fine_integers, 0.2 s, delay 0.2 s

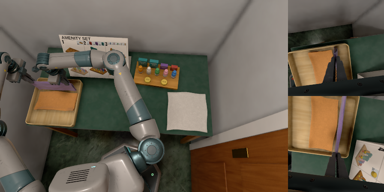R 682 -10 148, 1 -1 -100, 83 -56 2, 4. L 804 174 148, 2 -1 -100, 83 -55 2, 4. Base. Camera 53 -192 1161, 29 -17 -94, -50 -86 0
68164,-976,14810,27589,14737,115,432,80428,17418,14804,27565,14762,204,439,0,0,0

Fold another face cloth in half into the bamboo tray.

65443,765,13054,26917,14379,724,364,77701,19198,12977,26847,14394,838,406,2,0,3
